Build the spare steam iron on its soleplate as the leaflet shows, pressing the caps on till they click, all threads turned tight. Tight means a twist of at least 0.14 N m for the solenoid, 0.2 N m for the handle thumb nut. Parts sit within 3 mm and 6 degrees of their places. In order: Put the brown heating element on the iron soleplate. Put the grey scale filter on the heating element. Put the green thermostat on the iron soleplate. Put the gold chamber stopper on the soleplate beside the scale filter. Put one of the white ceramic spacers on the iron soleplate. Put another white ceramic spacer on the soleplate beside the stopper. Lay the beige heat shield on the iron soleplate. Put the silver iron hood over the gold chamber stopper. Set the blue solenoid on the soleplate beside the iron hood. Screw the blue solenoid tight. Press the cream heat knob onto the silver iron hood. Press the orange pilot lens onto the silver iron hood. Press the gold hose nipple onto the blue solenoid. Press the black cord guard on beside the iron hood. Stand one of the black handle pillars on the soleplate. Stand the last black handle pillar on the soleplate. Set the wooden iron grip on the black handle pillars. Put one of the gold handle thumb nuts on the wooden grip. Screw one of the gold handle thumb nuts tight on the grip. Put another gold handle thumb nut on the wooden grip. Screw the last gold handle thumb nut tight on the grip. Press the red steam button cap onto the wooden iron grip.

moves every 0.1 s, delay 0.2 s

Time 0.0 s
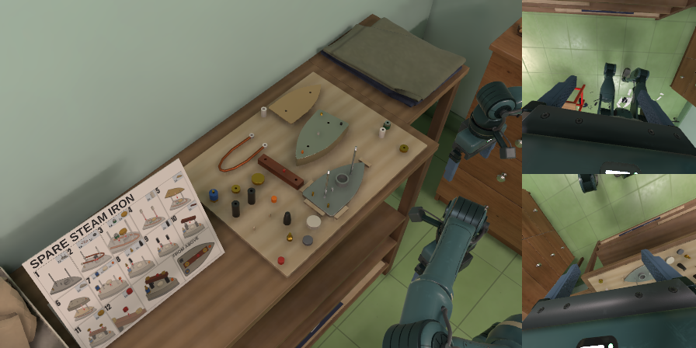C553 R622771464500600500418500443110e695733475 L594779397501600500582500558110e561713330

hold
B503500504
B510500513
B521500525
B531500537
B539500548
B546501558
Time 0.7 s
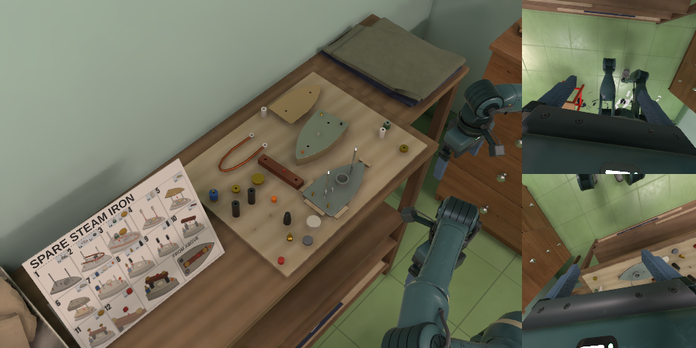C553 R610771467500600500422500437110e682733483 L588779397500600500577500564110e559713329

B553501565
B557502570
B559502573
B559502574
B558502572
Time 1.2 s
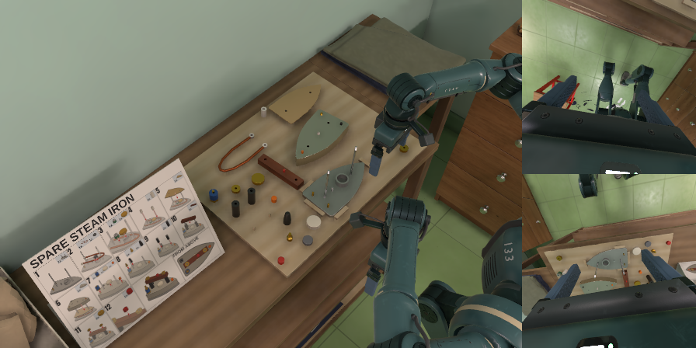C553 R567771469500600500441500419110e632733503 L562779397501600500559500581110e552713323

B555502568
B551502563
B544501555
B536501546
B527500534
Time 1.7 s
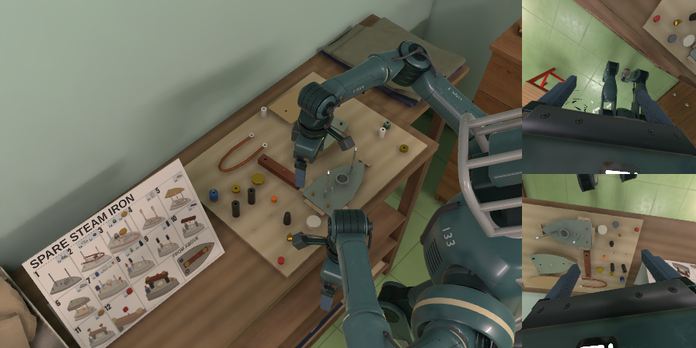C553 R524771461500600500463500407110e578733510 L538779389501600500536500593110e547713315

B518500522
B508500510
hold
hold
hold
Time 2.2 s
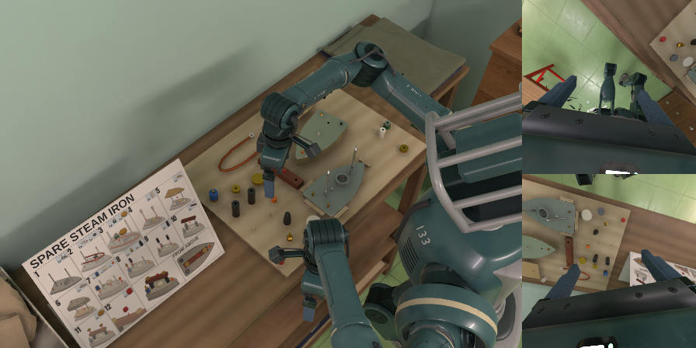C553 R512771456500600500470500405110e562733509 L531779385501600500529500596110e546713312

hold
hold
hold
R499502503500507500500
R497505507500515500500
R496509513501525500500
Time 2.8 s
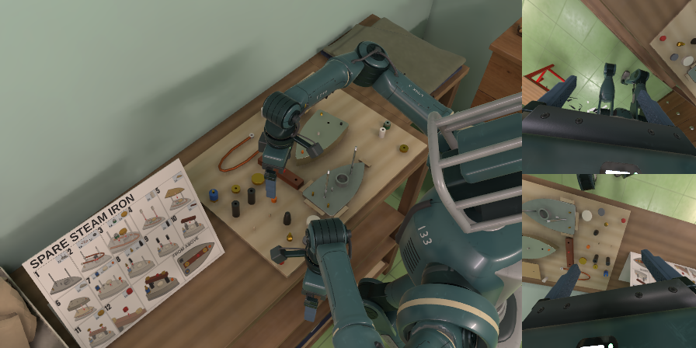C553 R512771456500600500469500405110e563733509 L531779386501600500529500596110e546713312

R495513518501534500500
R493515520501540500500
R493516521501543500477
R493517521501544500500e505501507
R493517521501544500500
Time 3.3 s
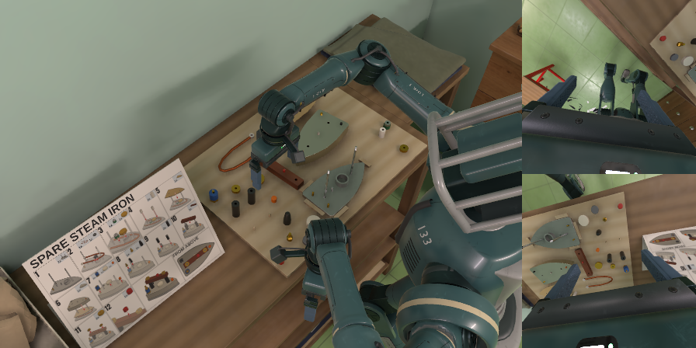C553 R509778465500600501421501439110e565735513 L531779386501600500529500596110e546713312

R493516521501543500500
R493516521501544500500
R493516521502544500500
R493517521502543500500
R493517521501544500500
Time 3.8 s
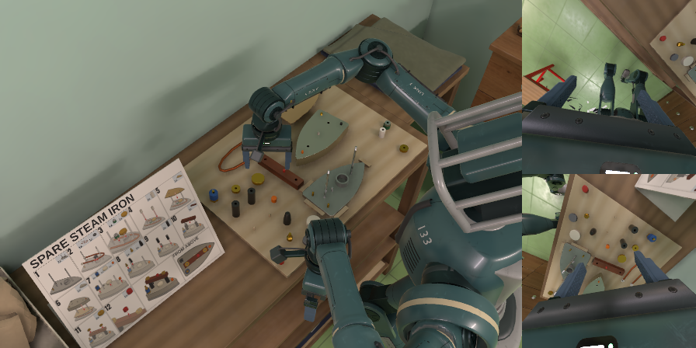C553 R505787476502600502402502520087e567738516 L531779386501600500529500596110e546713312

R493516521501544500500e504503504
R493516521501544500500e502501502
R493516520501544500500e501505503
R493516520500543500500e500507503
R493517521500543500500
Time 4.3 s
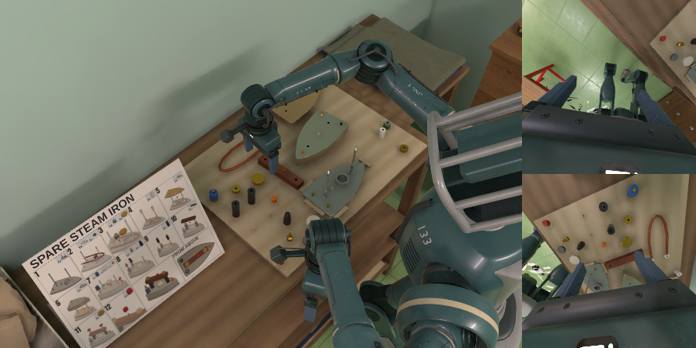C553 R501796488504600501450501587087e567740518 L531779386501600500529500596110e546713312

R493516521501544500500
R493516520501544500500
R493516520500544500500
R493516521500543500500
R492517521500544500500
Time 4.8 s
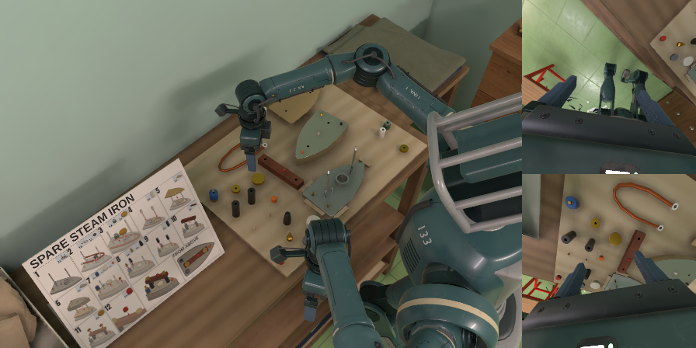C553 R497805499504600497532501595087e567745519 L531779386501600500529500596110e546713312

R492516520499544500500
R492516520499543500500
R493517521499544500500
R492516520500543500500
R492516521500544499500e494506495
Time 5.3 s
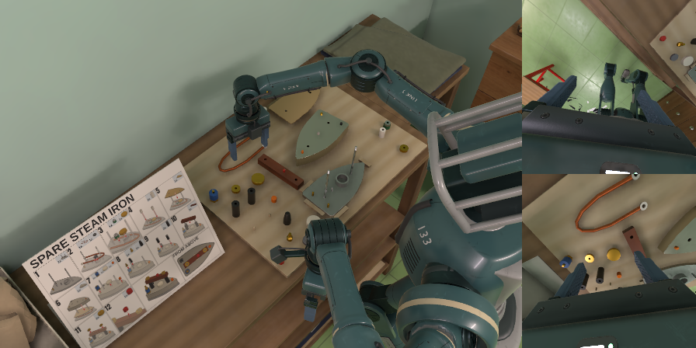C553 R493815511501600493592502539087e566750520 L531779386501600500529500596110e546713312

R492516520499544500500
R492516520499543500500
R493515520500540500500
R493515517500536500500
R495515512500525500500
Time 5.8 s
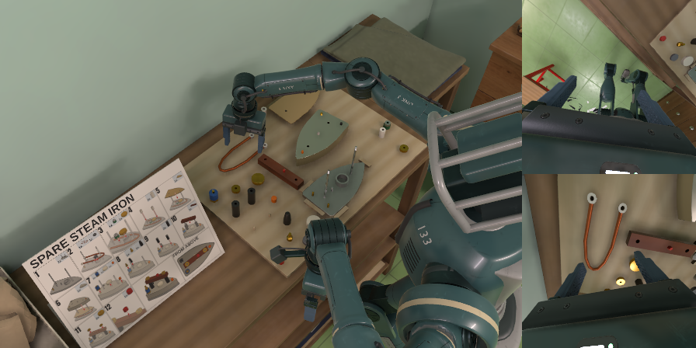C553 R488824522496600492590500457087e563755517 L531779386501600500529500596110e546713312

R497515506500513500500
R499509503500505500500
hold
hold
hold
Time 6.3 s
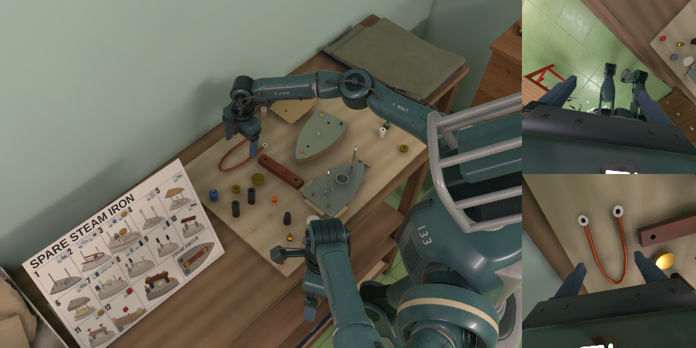C553 R486831527494600494571500430087e561760515 L531779386501600500529500596110e546713312

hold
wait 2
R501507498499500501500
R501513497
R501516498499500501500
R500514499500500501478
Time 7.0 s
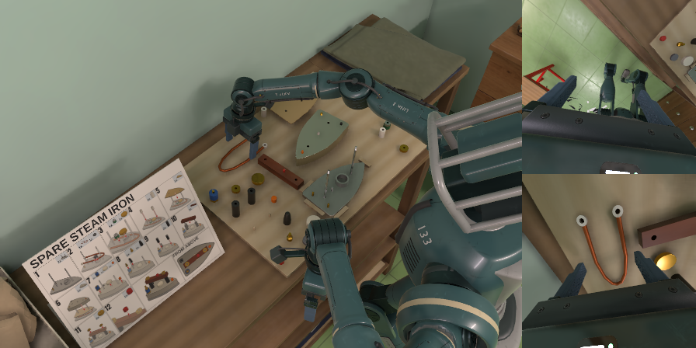C553 R487833526493600493572500430087e562761516 L531779386501600500529500596110e546713312

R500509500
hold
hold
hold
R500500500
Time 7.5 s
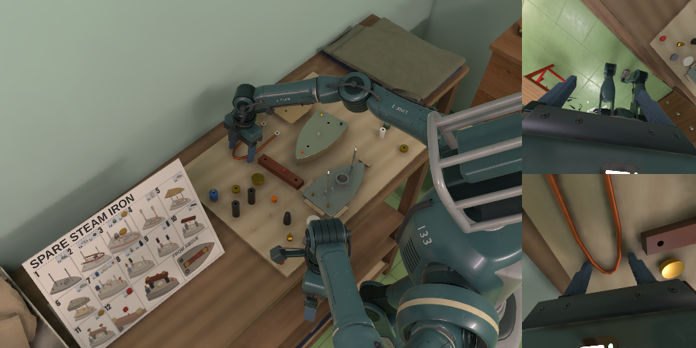C553 R487837526493599493572501430065e562763516 L531779386501600500529500596110e546713312

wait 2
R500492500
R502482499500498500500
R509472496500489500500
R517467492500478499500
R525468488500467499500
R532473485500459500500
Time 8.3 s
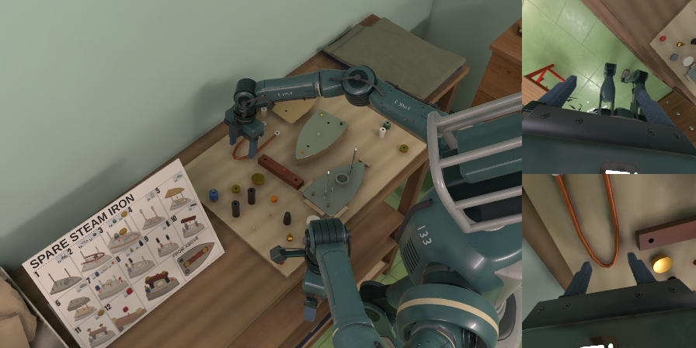C553 R489828525493599492580501439065e567755521 L531779386501600500529500596110e546713312

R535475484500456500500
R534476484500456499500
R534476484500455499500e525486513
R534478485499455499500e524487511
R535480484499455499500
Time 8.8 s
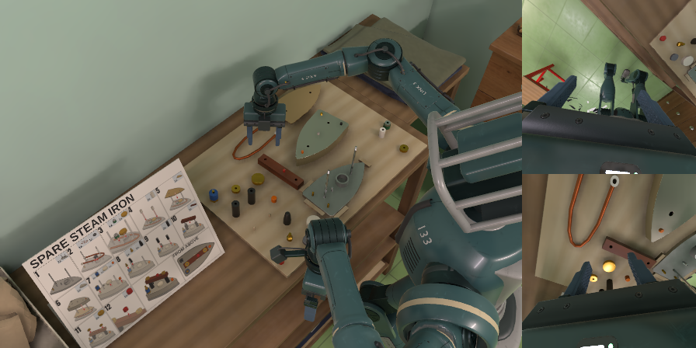C553 R507813517500600491599501514065e582745531 L531779386501600500529500596110e546713312

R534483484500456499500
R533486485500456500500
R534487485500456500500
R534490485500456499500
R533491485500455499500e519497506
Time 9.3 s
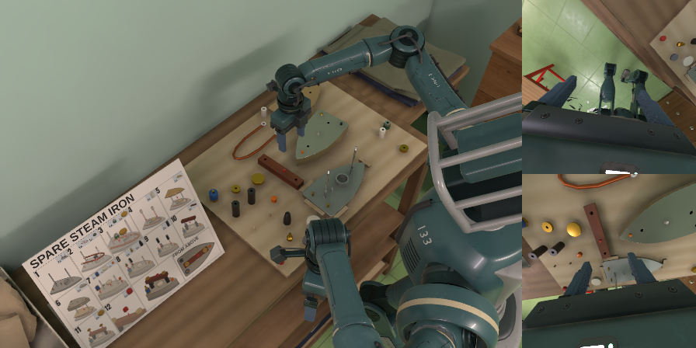C553 R526803508506600495553501585065e594743537 L531779386501600500529500596110e546713312

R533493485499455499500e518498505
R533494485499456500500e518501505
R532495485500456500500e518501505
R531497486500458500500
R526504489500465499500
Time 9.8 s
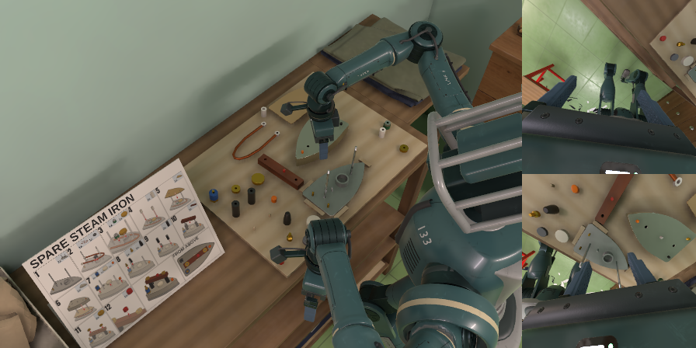C553 R545799500508600502471500596065e605742540 L531779386501600500529500596110e546713312

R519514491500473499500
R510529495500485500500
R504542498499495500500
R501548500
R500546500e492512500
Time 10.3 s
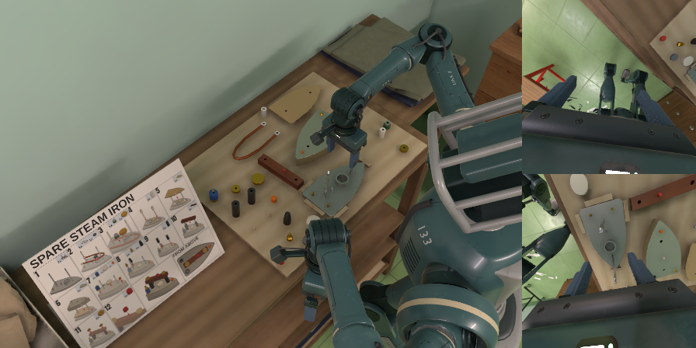C553 R555808496505600507428499569065e608748542 L531779385501600500529500596110e546713312

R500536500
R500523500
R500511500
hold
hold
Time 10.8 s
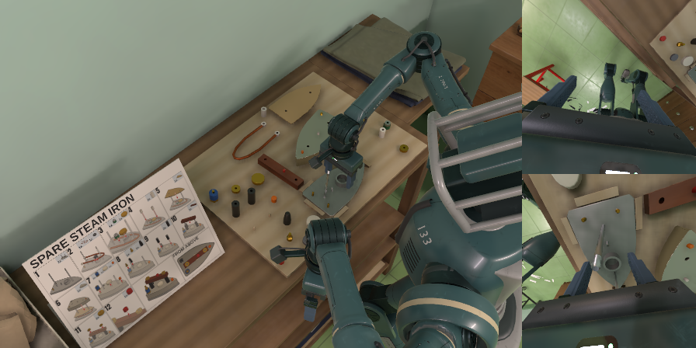C553 R555827496506600506428500569065e605753542 L531779386501600500529500596110e546713312

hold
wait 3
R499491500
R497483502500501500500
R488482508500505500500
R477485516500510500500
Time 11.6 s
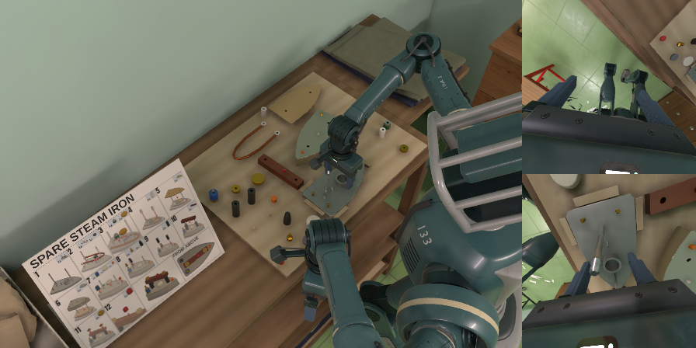C553 R555825496506600506428500570065e606752542 L531779386501600500529500596110e546713312

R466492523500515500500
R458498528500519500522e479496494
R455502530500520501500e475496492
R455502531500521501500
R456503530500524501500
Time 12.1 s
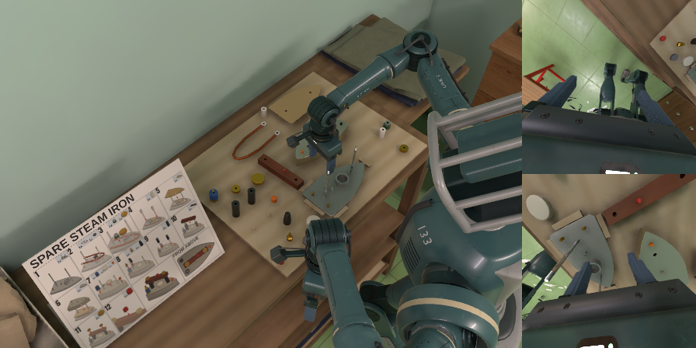C553 R538820507507600504449501586073e598750539 L531779386501600500529500596110e546713312

R458503528501529501500
R465504524502537501500
R472504520502542502500
R478504517502545502500e485502492
R482504514501545501500e486500492
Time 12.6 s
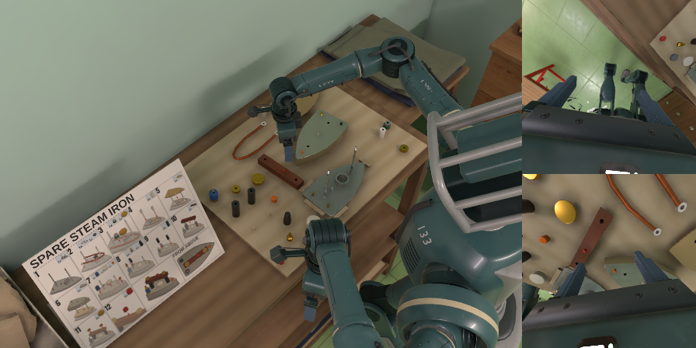C553 R516821522507600500504500600087e584752534 L531779386501600500529500596110e546713312

R484504512501544501500
R486505511502545501500
R487504510502545501500
R488504511502545501500
R488504510502545501500
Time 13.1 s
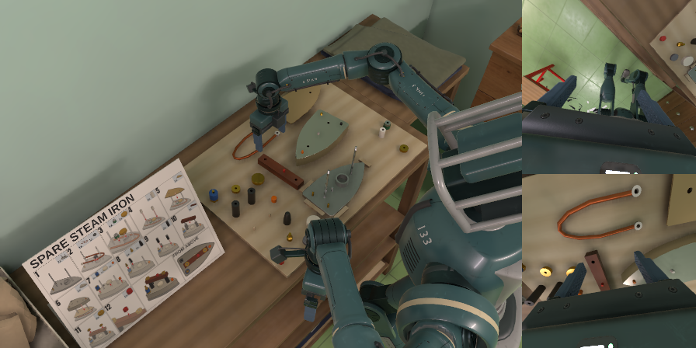C553 R507823529504600497579498561087e577753530 L531779386501600500529500596110e546713312

R488504510501545501500
R488504510501545501500
R488505510502545501500
R489505509502542501500
R490505508501537501500
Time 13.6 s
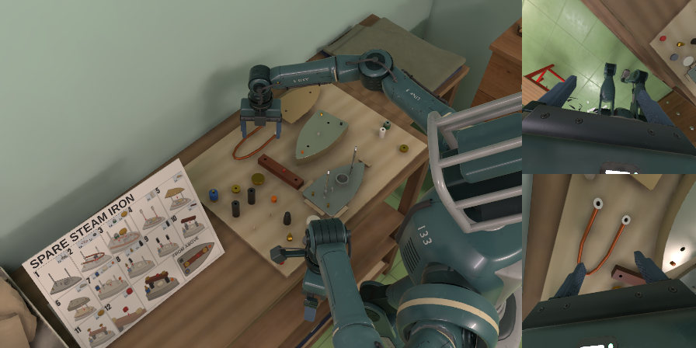C553 R500826535501600497598499479087e572756526 L531779386501600500529500596110e546713312

R493508506501526500500
R496510504501515500500
R498507502500507501500
hold
R501500500500500500500
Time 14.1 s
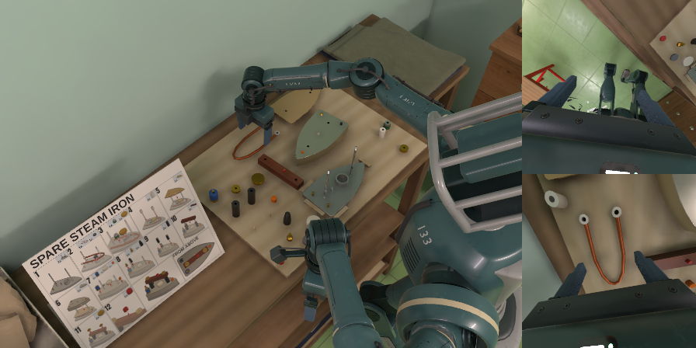C553 R496830538499600499574500433087e568759523 L531779386501600500529500596110e546713312

hold
R500500500
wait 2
R500507500
R500514501
R500517501
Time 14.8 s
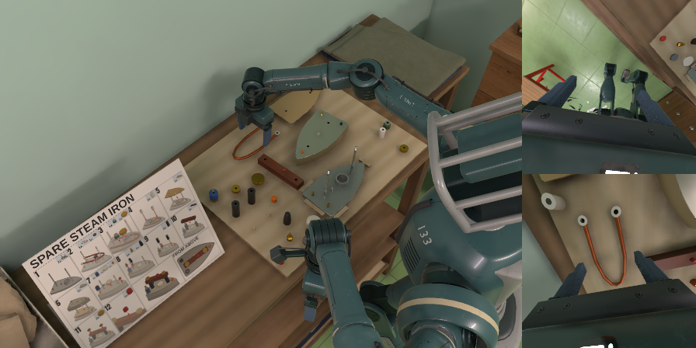C553 R496830538499600499574500433087e568759523 L531779386501600500529500596110e546713312

R500515500500500500478
R500509499
R500504500
hold
hold
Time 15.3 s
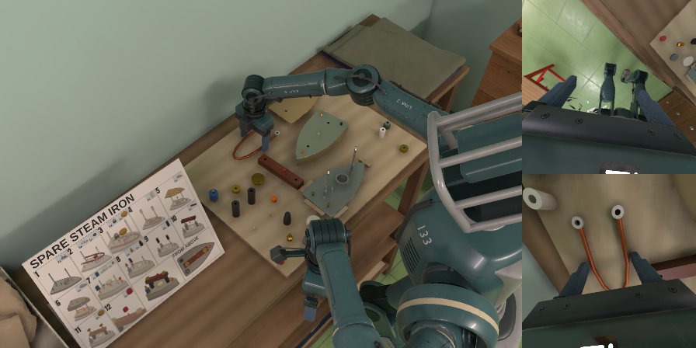C553 R496837538499600499574500433070e567763522 L531779386501600500529500596110e546713312

hold
R500493500500500500495
R501483499500498500500e503486503 Le500500501
R507472495500489500500
R515465490500479500500
R522467485500468500500
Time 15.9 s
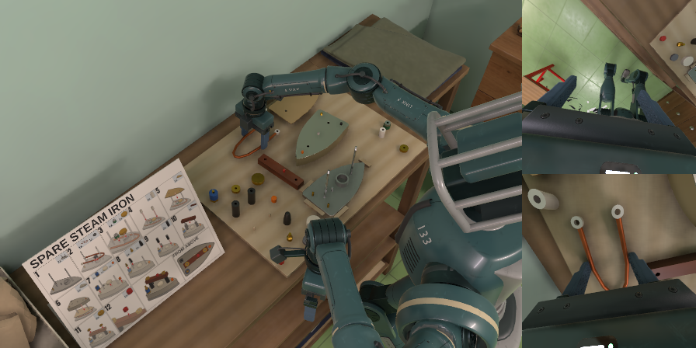C553 R497833537499600499576500435069e570757524 L531779386501600500529500596110e546713312

R527472480500460500500
R529475478500457499500
R529475478500456499500
R529476479500455499500
R529478479499456500500
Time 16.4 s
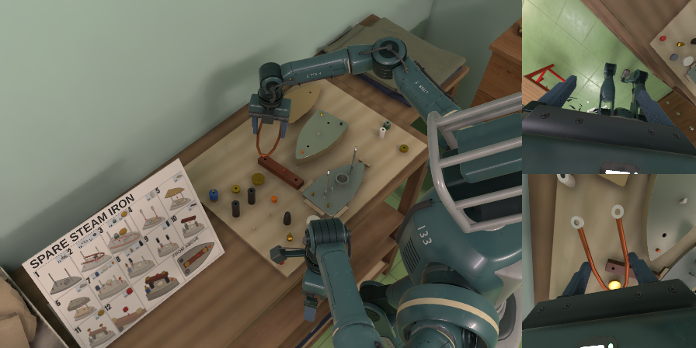C553 R510816528499600500600501499069e586747534 L531779386501600500529500596110e546713312

R529480479499456500500e524492508
R529482479500456499500
R529485478500456499500
R529487478500456499500
R528489479500456500500
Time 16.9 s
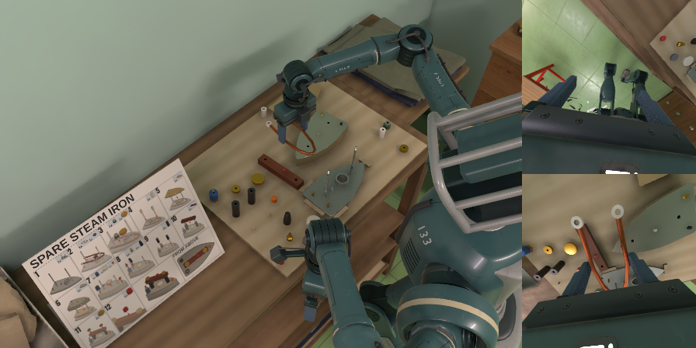C553 R527805516499600500566501575069e600744539 L531779386501600500529500596110e546713312

R528491479499456500500e518499504
R529493479499456499500
R529494479500456499500
R528495479500457500500
R527497480500458500500
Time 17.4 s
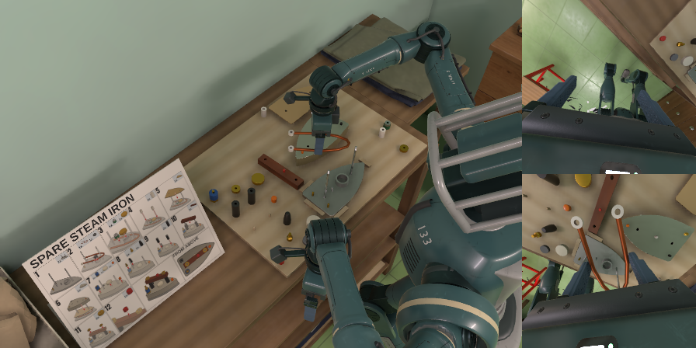C553 R545799503500600500478500598069e609744541 L531779386501600500529500596110e546713312

R523504483500465500500
R517514488499474499500
R510529493499485499500e502507501
R504543498e498510501
R500547500e496512502
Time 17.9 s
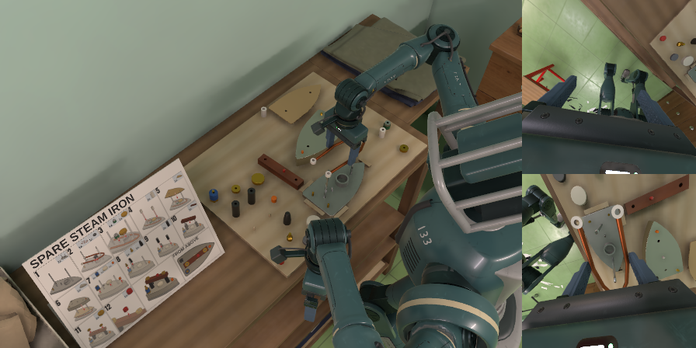C553 R555803496500600500429500571069e614748543 L531779386501600500529500596110e546713312

R500545500e494512501
R500535500e495509501
R500523500
R500510500
hold
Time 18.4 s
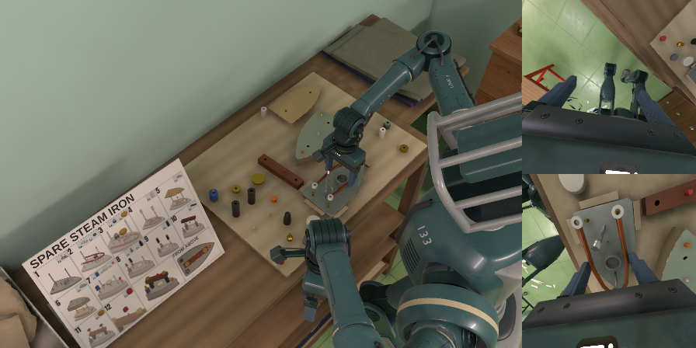C553 R555826496500600500428500570069e611754543 L531779386501600500529500596110e546713312

R500499500
hold
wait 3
R499502501501500500500
R499504502
R500505501501500500500
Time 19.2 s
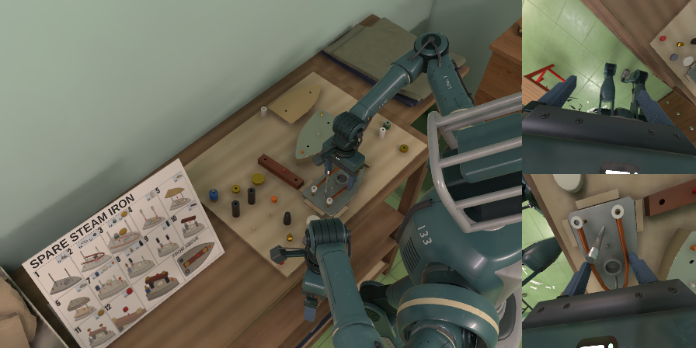C553 R555828496500600500428500570069e610754543 L531779386501600500529500596110e546713312

R500505501
R500506500
R500507500
R500507500
R500507500
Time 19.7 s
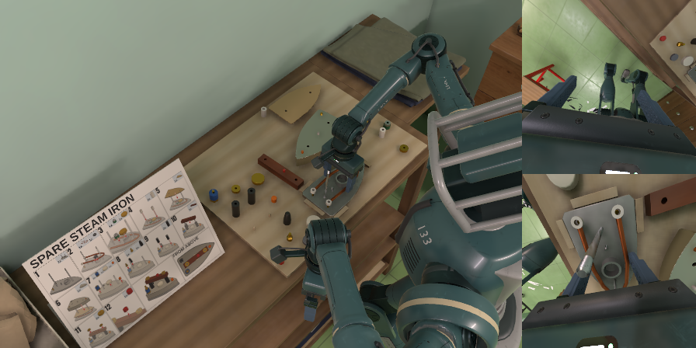C553 R555831496500600501428499570069e609755543 L531779386501600500529500596110e546713312

R500507500
R500506500
R500503500
R500501500
hold
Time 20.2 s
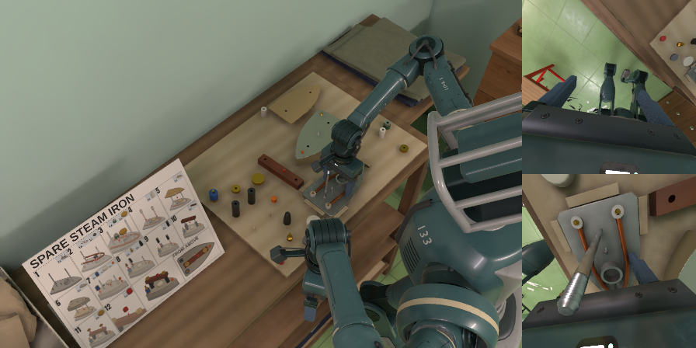C553 R555835496500600501428499570069e609756543 L531779386501600500529500596110e546713312

hold
R500500500500500500510
R500500500500500500507
hold
hold
hold
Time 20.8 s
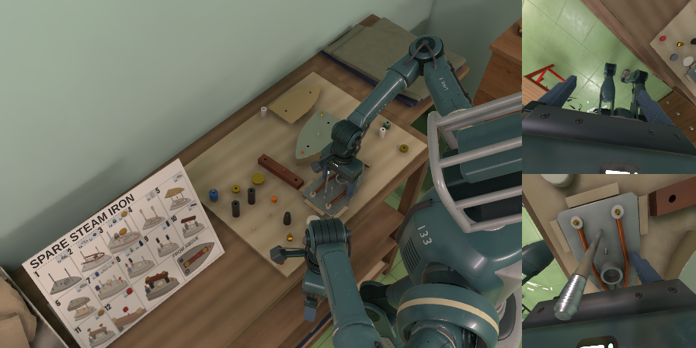C553 R555835496500600501428499570076e609756543 L531779386501600500529500596110e546713312

hold
R500492500
R499484500
R497475498
R494471494
R484477486e478486494
R474487478500500500470e463484490
